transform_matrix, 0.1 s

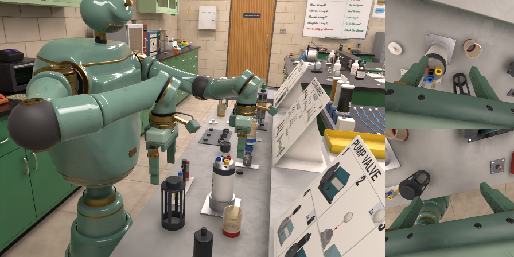R 359 -259 277, 0 1 -100, 0 -100 -1, 110. L 537 -8 254, 0 0 -100, 1 -100 0, 78. Base. Camera 608 -944 645, -23 91 -33, 97 26 3
right matrix: 1.000 0.001 0.003 0.359 0.001 -1.000 0.006 -0.259 0.003 -0.006 -1.000 0.277; gripper: 0.110
left matrix: 1.000 0.010 0.002 0.537 0.010 -1.000 0.002 -0.008 0.002 -0.002 -1.000 0.254; gripper: 0.078
base: 0.000 0.000 0.000

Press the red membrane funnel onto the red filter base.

right matrix: 1.000 0.001 0.002 0.360 0.001 -1.000 0.005 -0.258 0.002 -0.005 -1.000 0.277
left matrix: 1.000 0.010 0.001 0.537 0.010 -1.000 0.001 -0.007 0.001 -0.001 -1.000 0.254
base: 0.000 -0.041 0.000
